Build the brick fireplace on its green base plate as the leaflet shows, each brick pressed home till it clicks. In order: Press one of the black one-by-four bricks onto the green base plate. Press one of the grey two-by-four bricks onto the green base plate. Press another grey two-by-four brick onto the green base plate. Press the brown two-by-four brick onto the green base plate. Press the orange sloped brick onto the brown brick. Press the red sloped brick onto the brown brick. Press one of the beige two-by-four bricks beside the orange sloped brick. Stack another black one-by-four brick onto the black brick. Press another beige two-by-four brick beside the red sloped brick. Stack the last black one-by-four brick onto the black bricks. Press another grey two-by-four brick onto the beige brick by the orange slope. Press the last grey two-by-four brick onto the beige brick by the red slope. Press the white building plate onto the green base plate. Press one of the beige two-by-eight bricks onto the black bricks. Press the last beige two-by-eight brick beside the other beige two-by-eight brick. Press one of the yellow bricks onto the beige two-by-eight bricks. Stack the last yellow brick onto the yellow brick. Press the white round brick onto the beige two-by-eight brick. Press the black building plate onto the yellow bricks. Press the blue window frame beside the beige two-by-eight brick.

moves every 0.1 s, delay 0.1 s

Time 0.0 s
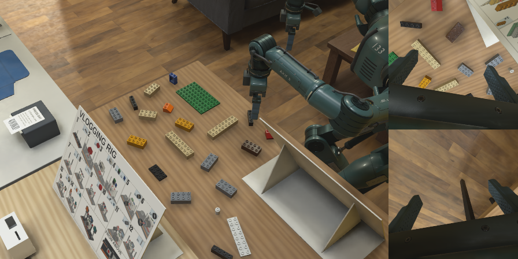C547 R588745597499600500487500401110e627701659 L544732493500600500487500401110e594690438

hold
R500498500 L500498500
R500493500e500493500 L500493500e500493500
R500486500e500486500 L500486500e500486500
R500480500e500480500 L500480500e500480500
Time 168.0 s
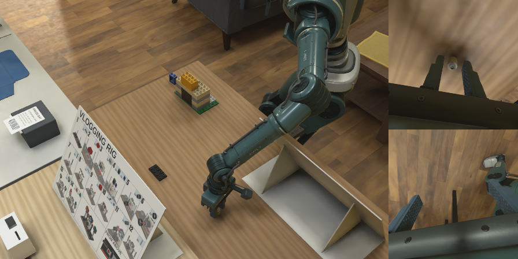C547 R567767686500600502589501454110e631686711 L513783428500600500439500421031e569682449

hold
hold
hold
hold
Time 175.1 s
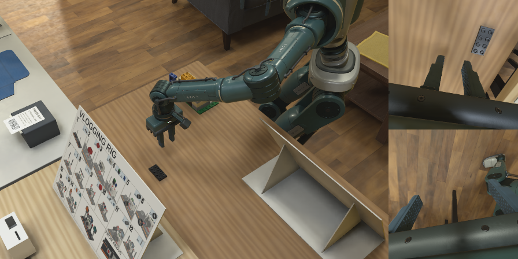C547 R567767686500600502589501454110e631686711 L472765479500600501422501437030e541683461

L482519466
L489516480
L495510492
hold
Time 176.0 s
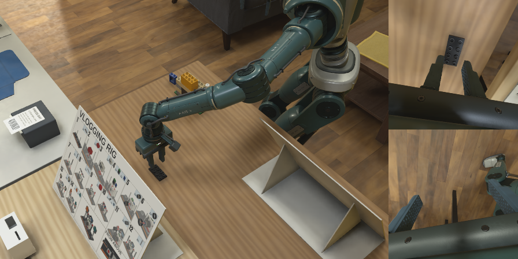C547 R567767686500600502589501454110e631686711 L465772467500600500422500437030e534687466

L499527501
L499526501
L500518500
L500509500
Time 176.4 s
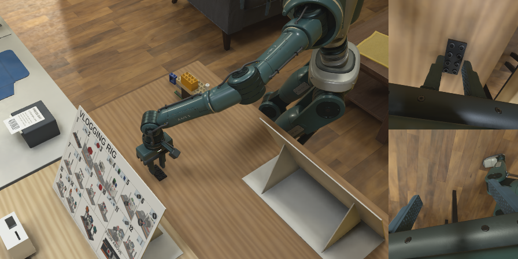C547 R567767686500600502589501454110e631686711 L465782468500600500422500438030e531691469

L500504500
hold
hold
L500501500500501500484
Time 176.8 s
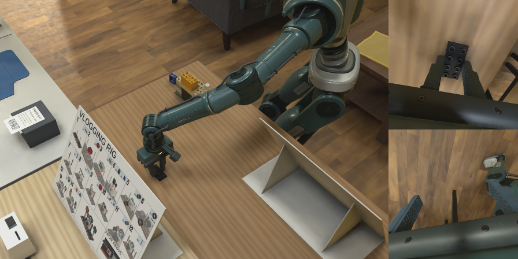C547 R567767686500600502589501454110e631686711 L465784468500600500422500438030e531693470

hold
L500501500500500500500
hold
hold
hold
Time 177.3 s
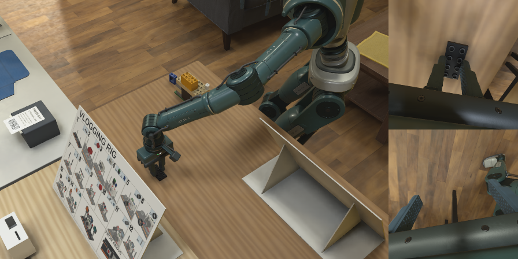C547 R567767686500600502589501454110e631686711 L465784468500600500421500438024e531693469

L502492507
L505482516
L509475530e511481488
L513475542e509483490
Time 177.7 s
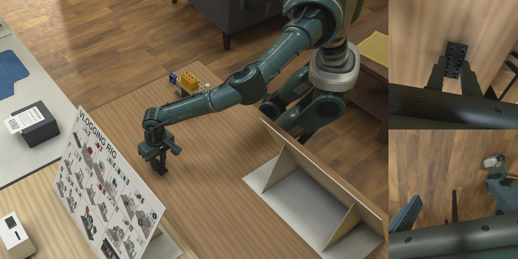C547 R567767686500600502589501454110e631686711 L467779472499600500421500438024e533690467

L515476550e506487493
L516478551
L516479552
L515479552
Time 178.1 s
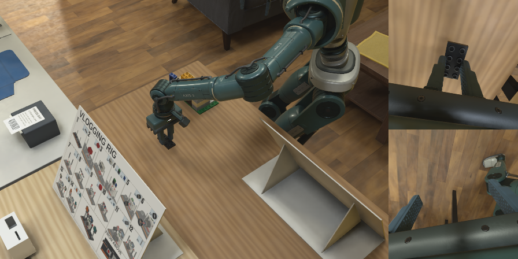C547 R567767686500600502589501454110e631686711 L473769493499600500421499438024e536684464

L515479552
L516478552
L516478553
L515479552e483492514
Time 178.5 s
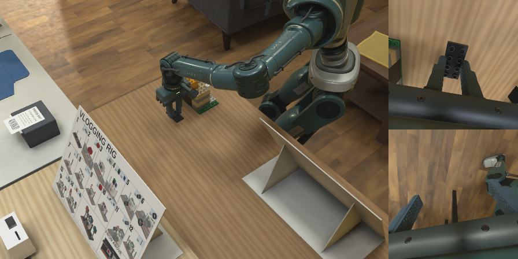C547 R567767686500600502589501454110e631686711 L480760515499600500421500438024e534683465

L515480552
L516479552
L516480553
L515482550
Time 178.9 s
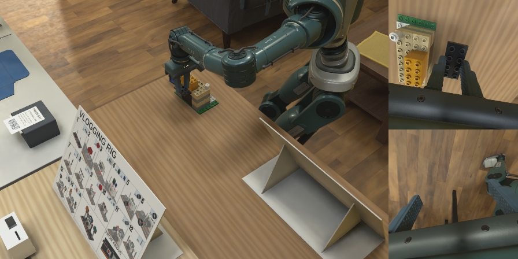C547 R567767686500600502589501454110e631686711 L487751537500600500421500438024e526680473

L513491542
L510500532
L505504517
L501504506
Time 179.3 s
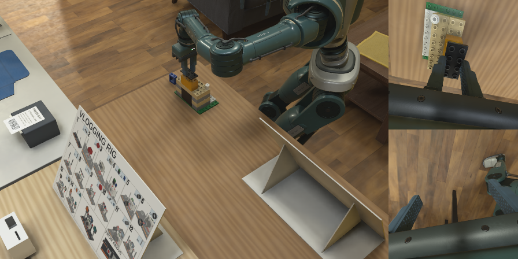C547 R567767686500600502589501454110e631686711 L492748553500600500421500438024e518679483

hold
hold
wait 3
L500504500e500498499
L500508500e499498501
